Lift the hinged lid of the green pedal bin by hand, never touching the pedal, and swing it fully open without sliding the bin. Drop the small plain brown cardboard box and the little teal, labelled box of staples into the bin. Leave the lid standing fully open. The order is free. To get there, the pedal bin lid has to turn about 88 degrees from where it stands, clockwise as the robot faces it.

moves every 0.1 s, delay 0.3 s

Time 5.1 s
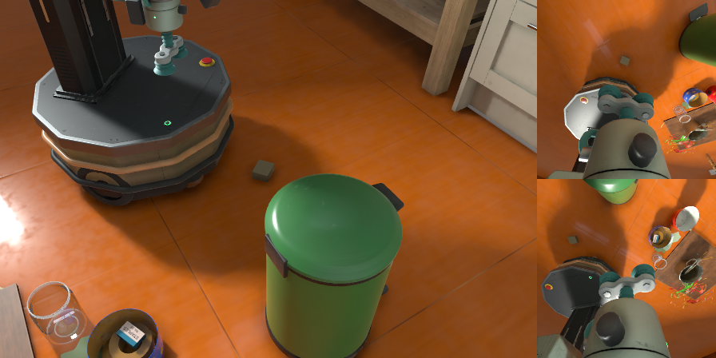C546 R468594404500600500477500403040e453491461 L514608499500600500476500403040e499511559

hold
R506504498500502500500 L499500507
R515510495500505500500 L497500518
R525518491500508500500 L495500531
R533524488500511500500 L494500541
R539528487500513500500 L493500546
R541530486499513499500 L493500547
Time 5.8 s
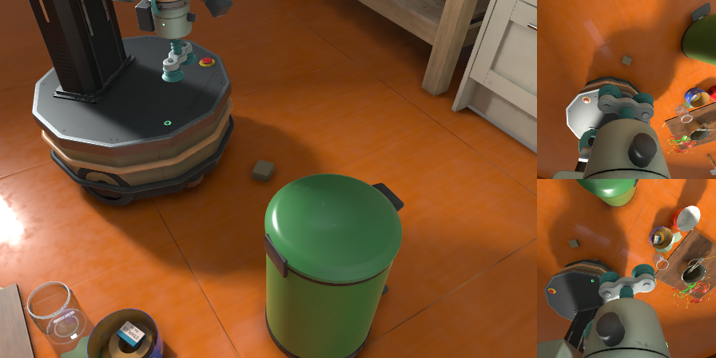C546 R471596403500600500474500404040e454493459 L513608502500600500476500403040e500510562

R542530485499514499500 L494499541
R542530485499514499500 L494499533
R543531484499514499500 L496500520
R543530485499514499500 L499500508
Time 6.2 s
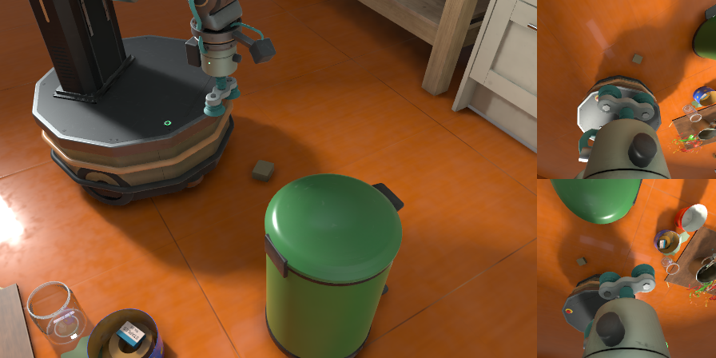C546 R489610397499600501454500411040e464502448 L510608523501600499476499403040e500506579

R543530485500514499500 L500500502
R543529485500514499500
R543529484499514499500
R543528484499514499500
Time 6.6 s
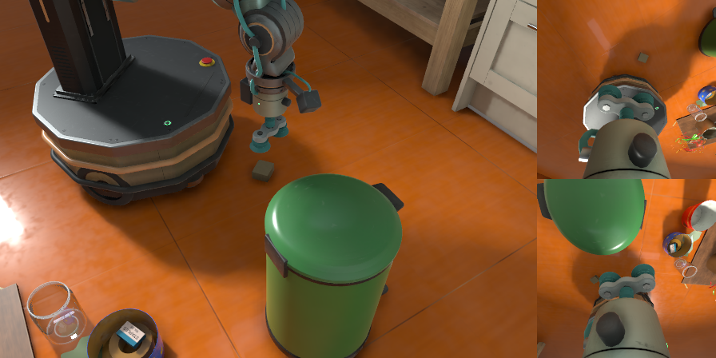C546 R508623390499600500437500423040e472515437 L509608531500600499475500403040e499504587

R539531486499513499500
R530536489499513499500
R519535493499511499500
R510528497499508499500
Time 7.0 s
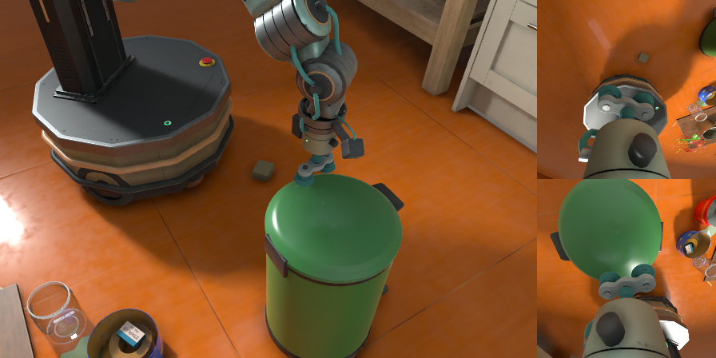C546 R526635384499600500422500437040e478532427 L509608531500600500475500403040e499504587

R503517499499505499500
R501507500
R501501500500500499500
hold
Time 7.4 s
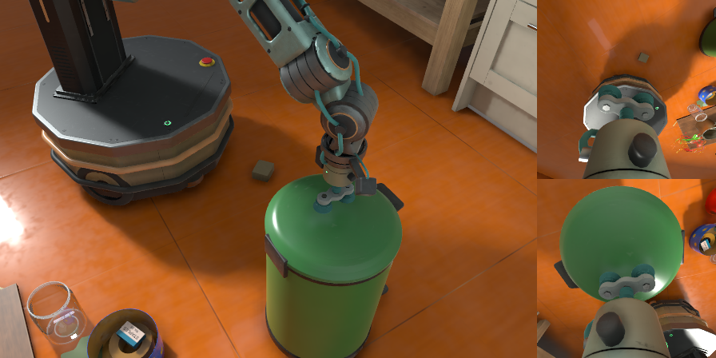C546 R534649382499600500414499449040e482549422 L509608531500600500475500403040e499504587

R499500500500500500460
R500501501
R501502502
R501504503
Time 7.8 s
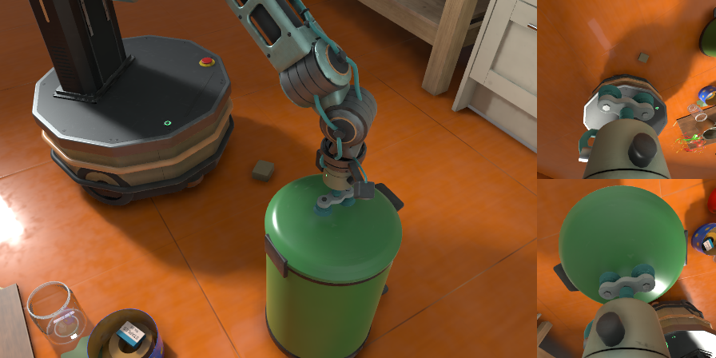C546 R534650382500600500413500450040e482551421 L509608531500600500475500403040e499504587

R501504503
R501504503
R501504503
R500504503
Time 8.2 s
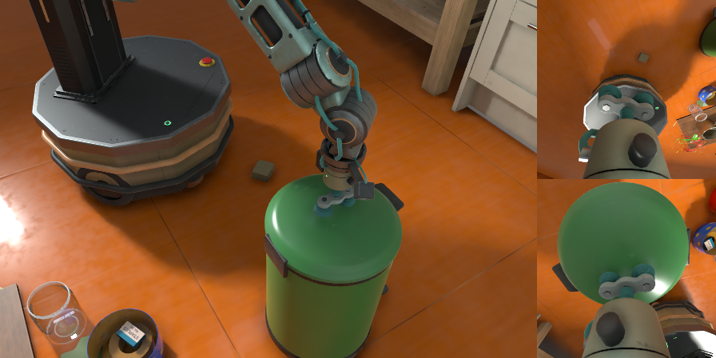C546 R534651382500600500413500450000e482551422 L509608531500600500475500403040e499504587

R500504503
R501504503
R501505502500499499500
R501505501
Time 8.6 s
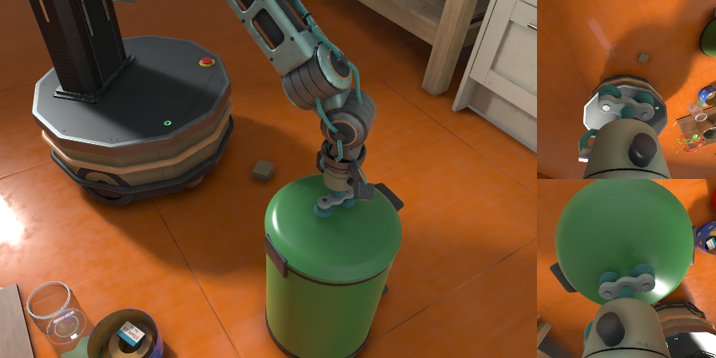C546 R534653384500600500413500450000e483552422 L509608531500600500475500403040e499504587

R500505501
R500505501
R500505501
R500500500
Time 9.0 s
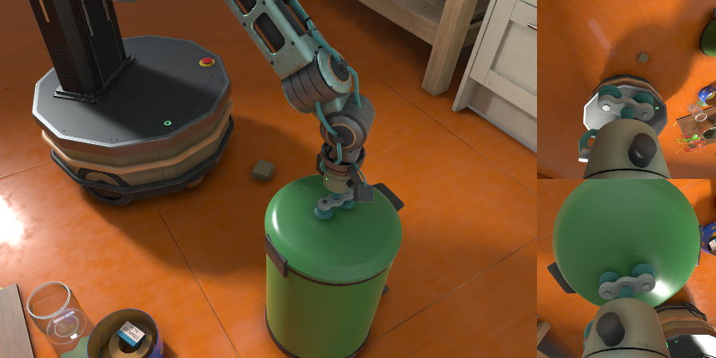C546 R535655385501600500414500449000e483554422 L509608531500600500475500403040e499504587

hold
hold
hold
hold
hold
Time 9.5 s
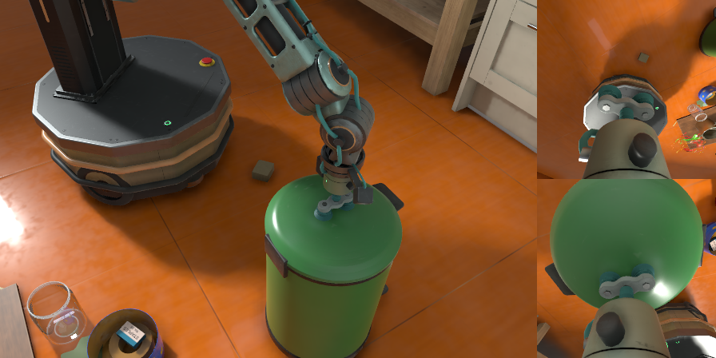C546 R535656385500600500414500449000e483555422 L509608531500600500475500403040e499504587

hold
R499496500501500498500
R497492499503500495500
R496488498506500491500
R494485497507500488500
R492483496508500486500
R490483495509500486500
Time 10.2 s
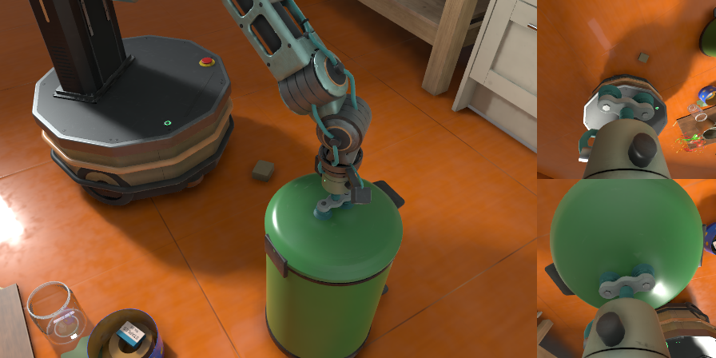C546 R534655385504600502414505449000e482552421 L509608531500600500475500403040e499504587

R489483494509500485500
R488484494509500485500
R487485494509500485500
R486486493509500485500
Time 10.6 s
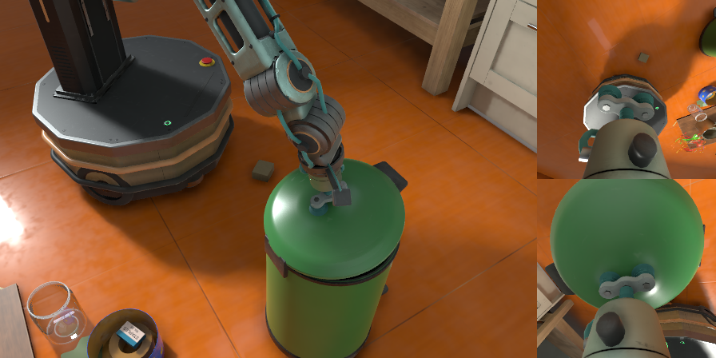C546 R532649383521597512416525451000e473544412 L509608531500600500475500403040e499504587

R485488493509500484500
R484489493510500485500
R484490492510499486500
R483491492510499486500
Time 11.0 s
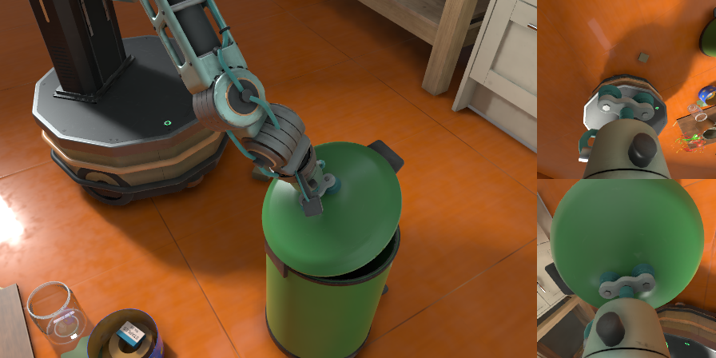C546 R527641380545585526426552456000e460541401 L509608531500600500475500403040e499504587

R483492491510499485500
R483493491510499485500
R482494490509499485500
R482495490509500485500
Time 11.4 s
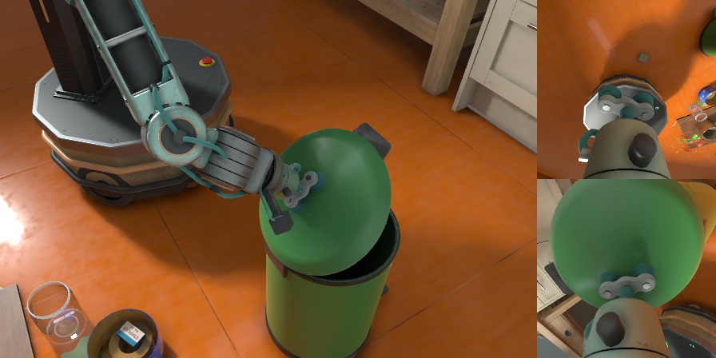C546 R521636376560571536439570463000e446545390 L509608531500600500475500403040e499504587

R482497490509500485500
R482498490510500485500
R482499489510500484500
R482500488509501484500
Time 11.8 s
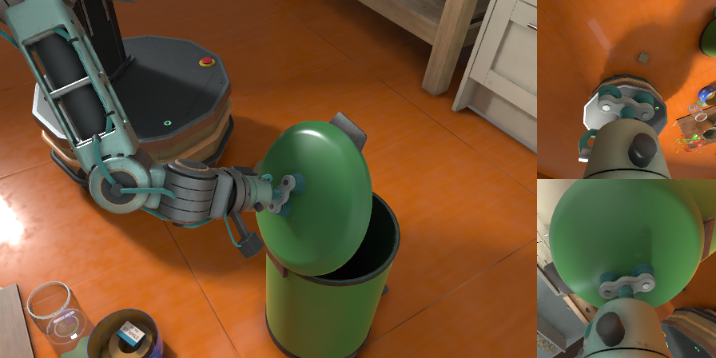C546 R514633372574551545457586474000e432557382 L509608531500600500475500403040e499504587

R483500488508501485500
R484502491508499487500
R487503493507500488500
R490500495505501489500
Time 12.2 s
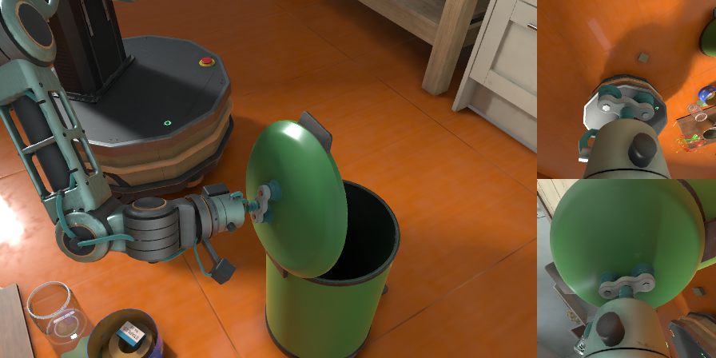C546 R505633367583522551481597489000e421575379 L509608531500600500475500403040e499504587

R493499496503501493500
hold
hold
R500497500500500498500e498500501
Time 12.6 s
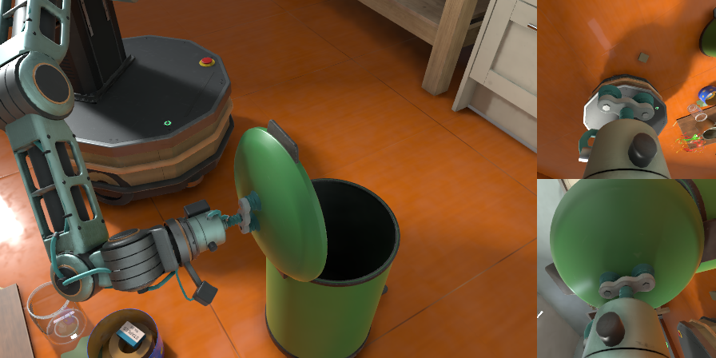C546 R500634363586503552497600500000e419598384 L509608531500600500475500403040e499504587

R499497500501500497500e497508503
R497498499501500496500e499516507
R496498499502500495500e499519509
R496498499502500495530
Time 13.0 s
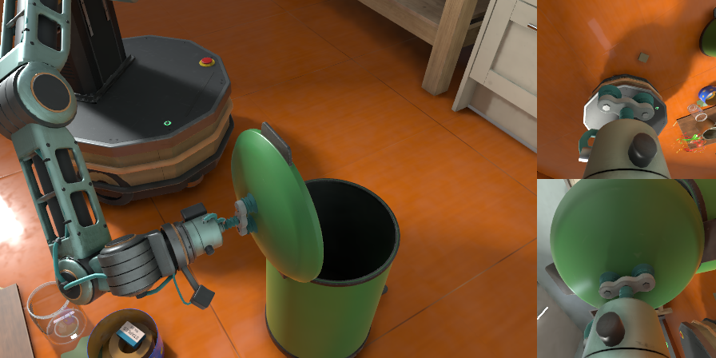C546 R499635363586500551499600501000e418602385 L509608531500600500475500403040e499504587

R497498499
hold
hold
R500500502
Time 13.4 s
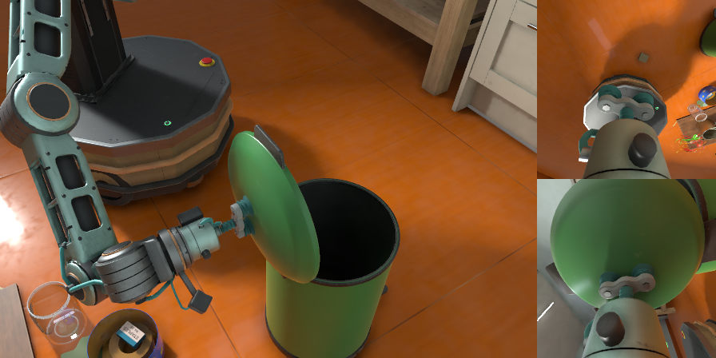C546 R498635362586496551503600503000e417608388 L509608531500600500475500403040e499504587

hold
hold
Re492495496
Re482488492
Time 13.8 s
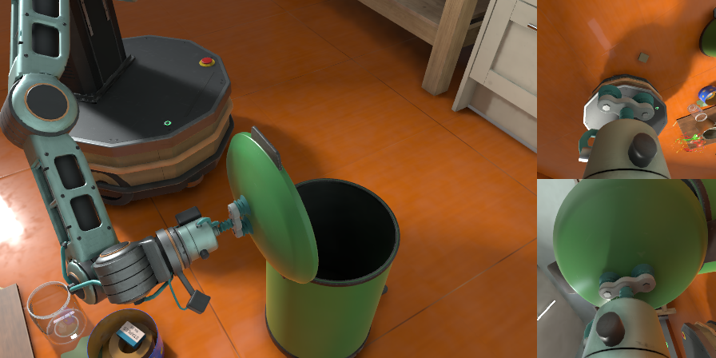C546 R497635362586494551505600504040e417609388 L509608531500600500475500403040e499504586

R499500500e479487492
R500500500500500500500e474485492
Re479489495
R500500500e484492497
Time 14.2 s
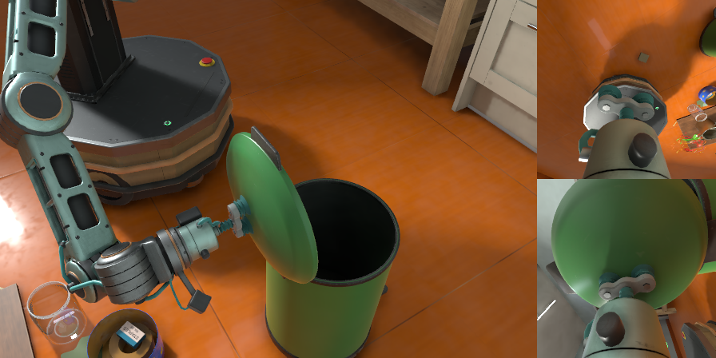C546 R497635362586493551506600504040e415608387 L509608531500600500475500403040e499504587

Re485493497
R497500499
R491501496
R484505492498499501500
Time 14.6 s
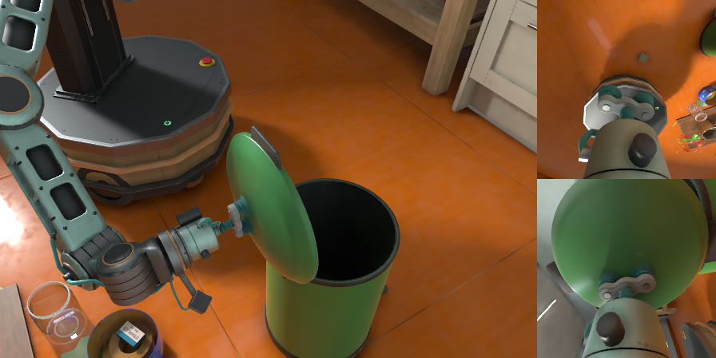C546 R497635362586493551506600504040e406603385 L509608531500600500475500403040e499504587

R478511491495497504500
R476517492491496507500
R476524495488494509500
R478529497486493509500
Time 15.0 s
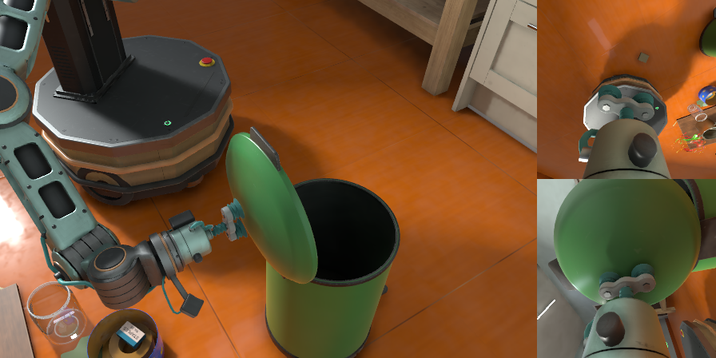C546 R493636360585494552505600503040e403603385 L509608531500600500475500403040e499504587

R480531499486494509500
R480532501486494510500e500486495
R480533501486493511500e502485495
R479533500486493511500
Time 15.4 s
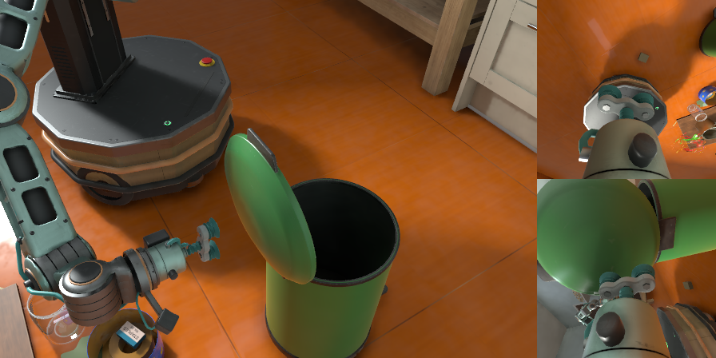C546 R483646357581513558494599486040e403601384 L509608531500600500475500403040e499504587

R479533499486494510500
R479533499486494510500
R479533500486494510500
R479533500486493511500
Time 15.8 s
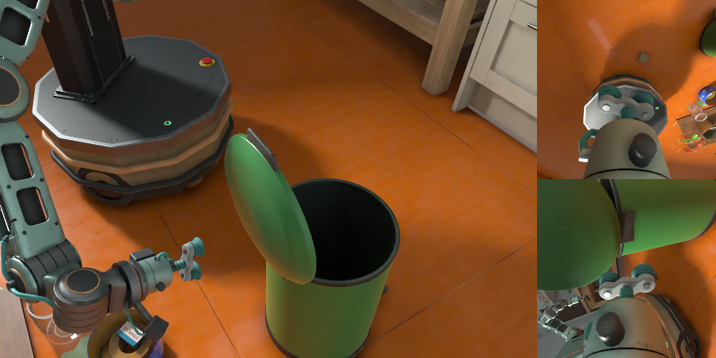C546 R475660358571536560483592465040e404596383 L509608531500600500475500403040e499504587

R478533500486493511500
R478533499485494511500
R478533499485494511500
R478533499486493511500
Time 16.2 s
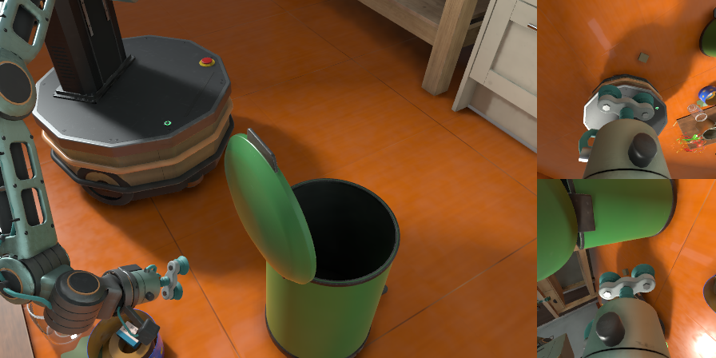C546 R466674358559558556475580445040e408593381 L509608531500600500475500403040e499504587

R477534500486493511500
R477533499486493510500
R478532499486493510500
R479532499486494511500
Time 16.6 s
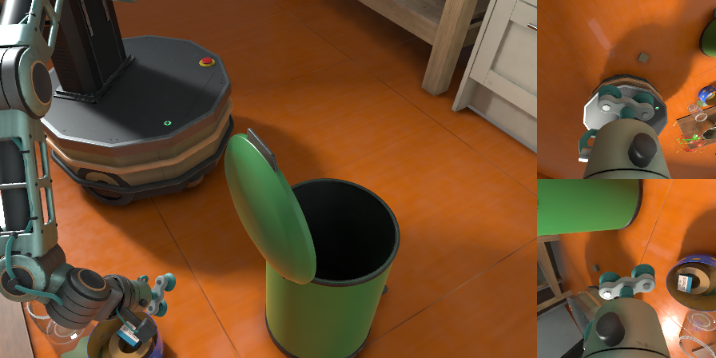C546 R459687358546574548471564429040e416591381 L509608531500600500475500403040e499504587

R479532500485494511500
R479531499485493511500
R479531499486493511500
R479532500486494510500
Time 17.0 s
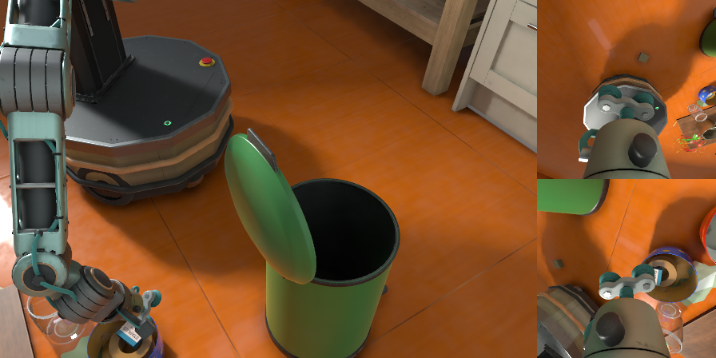C546 R448703358528590533471541413040e425592383 L509608531500600500475500403040e499504587

R480531500486494510500
R483527501488494509500
R486522501490496507500
R491515501493498505500
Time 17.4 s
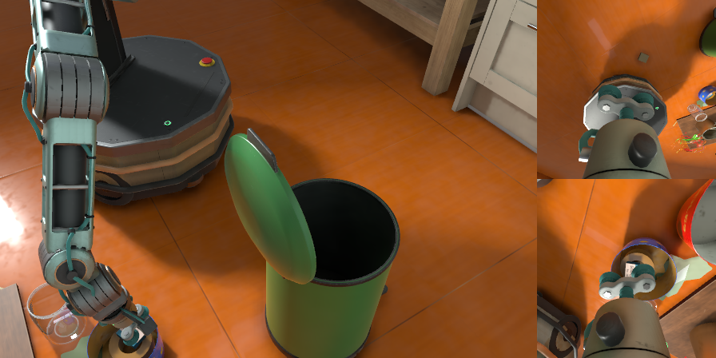C546 R439717357512598515476517404040e434597387 L509608531500600500475500403040e499504587

R496507501
hold
hold
hold
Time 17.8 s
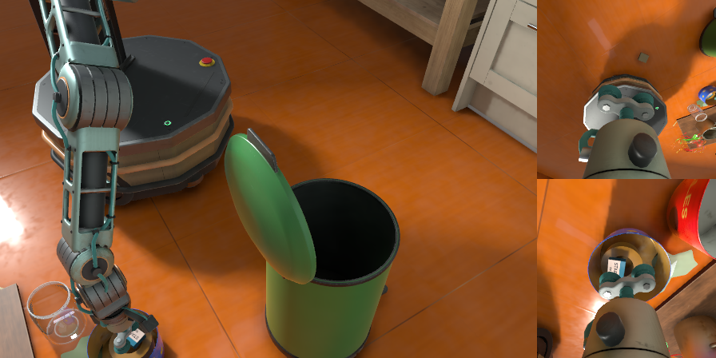C546 R434726358502600501481502402040e439604392 L509608531500600500475500403040e499504587

R500504500e500503500 L500504500e500504500
R500509500e500509500 L500509500e500509500
R500511500500499500500e500511500 L500511500e500511500
R500506500e501506500 L500507500e500507500
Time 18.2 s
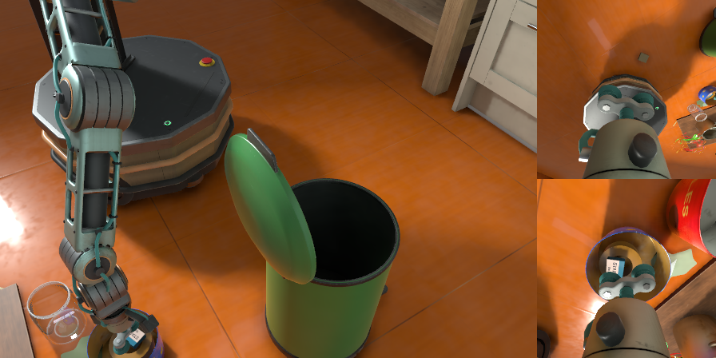C546 R433727358501600500481500402040e439605392 L509608531500600500475500403040e499504587

hold
hold
hold
R496506503500500500460
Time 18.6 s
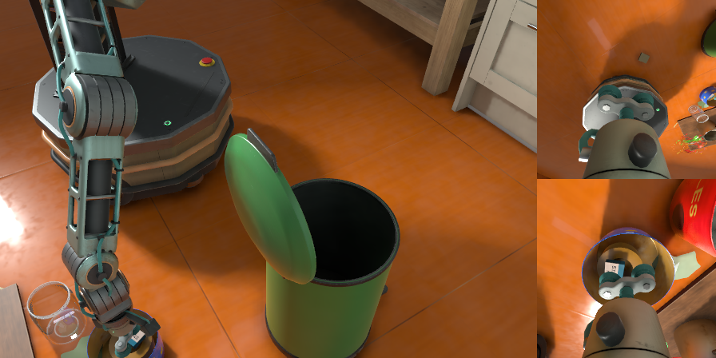C546 R433730358501600500482500402040e439608392 L509612531500600500475500403040e499508587

R492512505
R492514504500500501500
R495513502
R498511501
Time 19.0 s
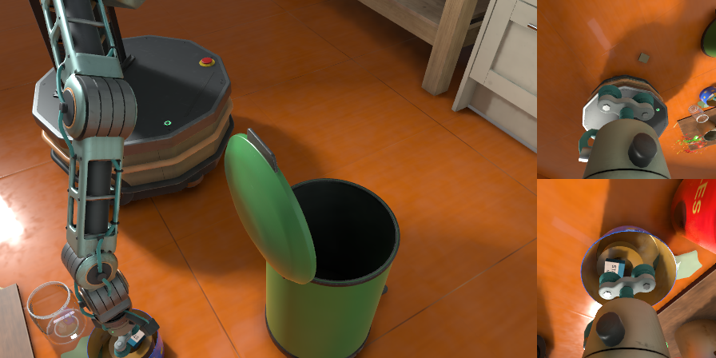C546 R432731358501600500482500402040e439609392 L509612531500600500475500403040e499508586

R499509501
R499508500
R500507500
hold
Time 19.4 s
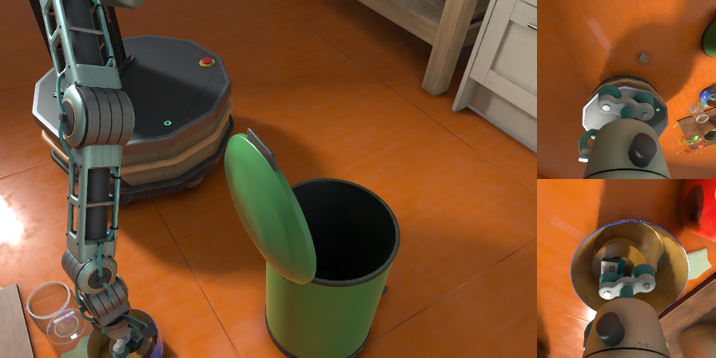C546 R430738360500600500482500402000e436615394 L509612531500600500475500403040e499508587

hold
R500497499
R500492499
R500485499
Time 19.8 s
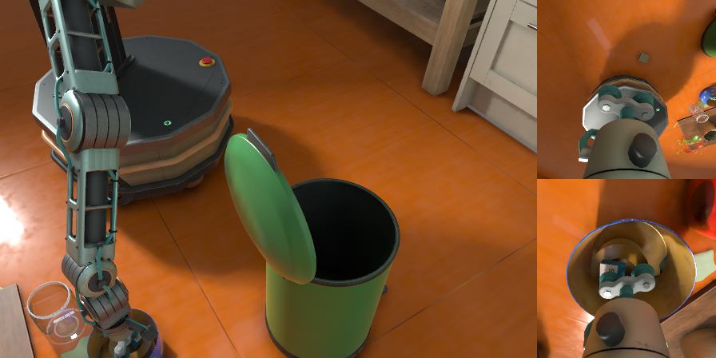C546 R430740360500600502482502402000e433619396 L509612531500600500475500403040e499508586

R499479500496501501500
R500473500
R500471500
R499481500498500501500
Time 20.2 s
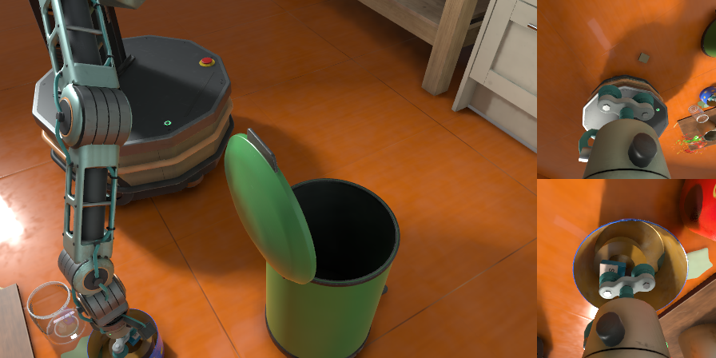C546 R430735360501600502482502402000e435614394 L509612531500600500475500403040e499508586

hold
hold
hold
R501500500496500501500
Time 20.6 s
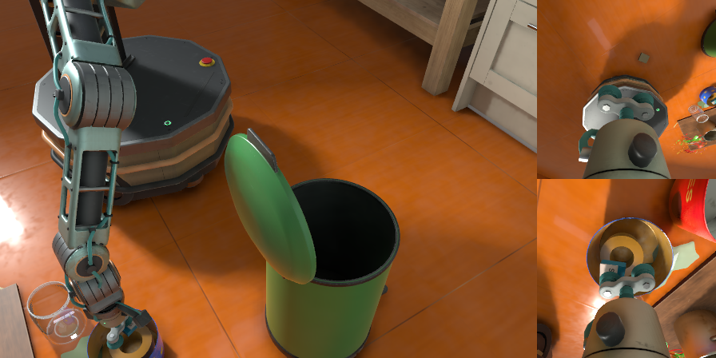C546 R430725360501600501482501402000e440602390 L509612531500600500475500403040e499508586

hold
R502496502496500501500
R505487506
R511479514497504500500
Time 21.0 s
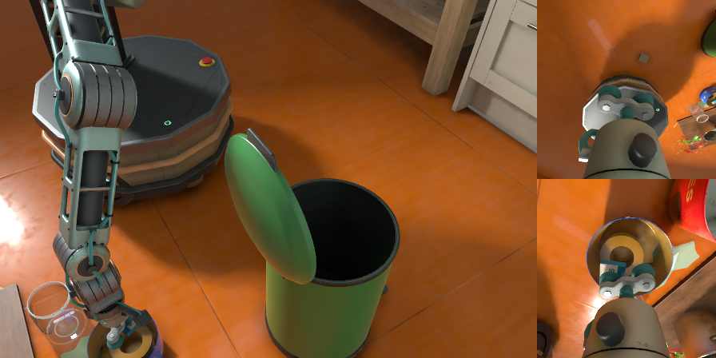C546 R430725360500600501482501402000e441602390 L509612531500600500475500403040e499508586

R517473522497510500500
R522471528497514501500
R524470532497516501500
R525470533497517501500
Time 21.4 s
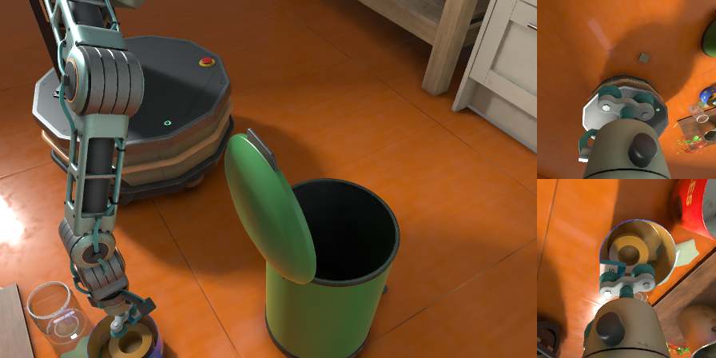C546 R433718364501600500477500403000e445595390 L509612531500600500475500403040e499508586

R527471533498517501500
R528471533498516501500
R528471533498516501500
R527471533498516501500
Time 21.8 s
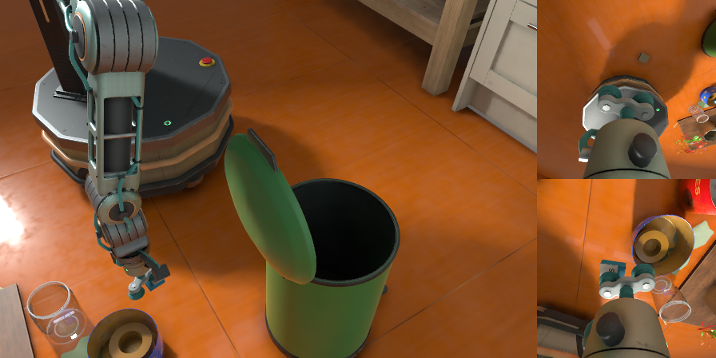C546 R444705378501600499455500411000e453578391 L509612531500600500475500403040e499508586

R528471532498516502500
R528471531498516502500
R529471531498517502500
R530470529498517502500
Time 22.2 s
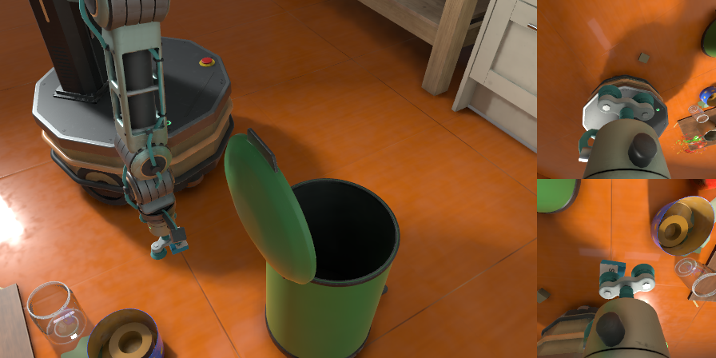C546 R454693390502600499437501423000e459563395 L509612531500600500475500403040e499508586

R531469528498516502500
R531469526498516502500
R532468524499516502500
R535467521499517502500
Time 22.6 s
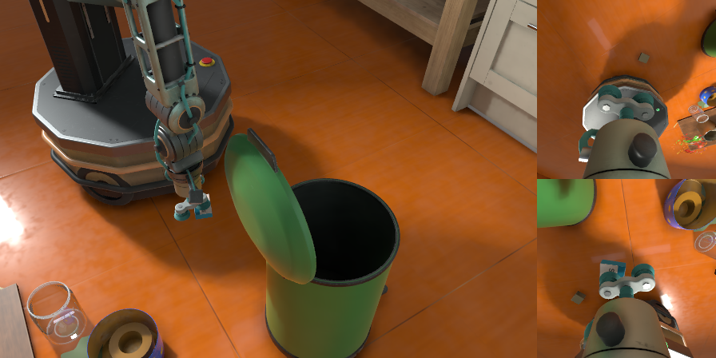C546 R468679405502600499418501443000e464549402 L509612531500600500475500403040e499508586

R536467517499517502500
R538468510499516503500
R540469502499516503500
R542473494499517502500
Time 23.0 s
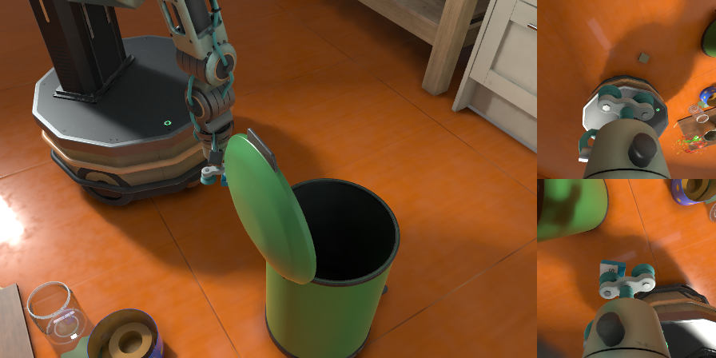C546 R482664415502600498406502465000e467536411 L509612531500600500475500403040e499508586

R543478486500517502500
R543485478500517502500
R541493472500516502500
R538502468500516503500
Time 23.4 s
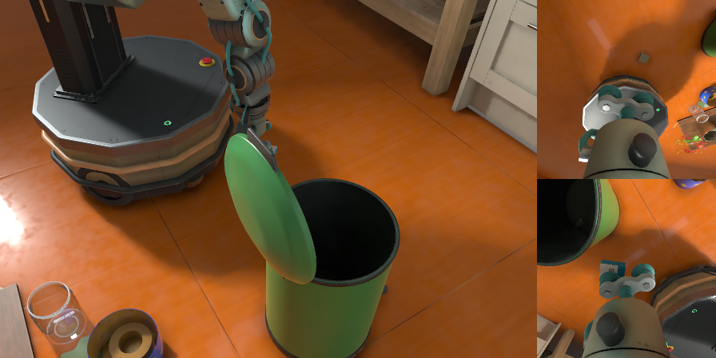C546 R500652415502600498401502489000e467528418 L509612531500600500475500403040e499508586

R536509466500516502500
R532518467499516502500
R525527472499514502500
R516531480500509502500
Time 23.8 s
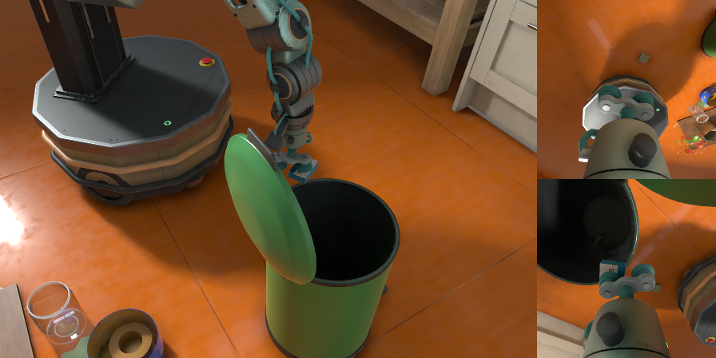C546 R518650403501600498401502514000e470533417 L509612531500600500475500403040e499508586

R508530489500504502500
R503522496503501501530
R500510499
hold
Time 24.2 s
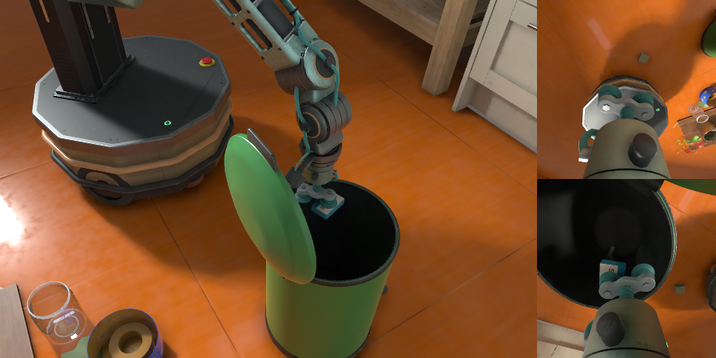C546 R528661393501600497405502531000e476549415 L509612531500600500475500403040e499508587

hold
hold
hold
hold
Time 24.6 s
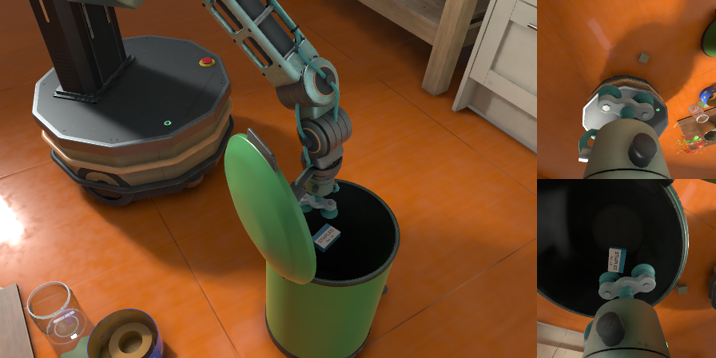C546 R528665392501600500405501531040e477555414 L509612531500600500475500403040e499508586

hold
R500489502
R499478507
R497472519500497500500
R495475532500493500500
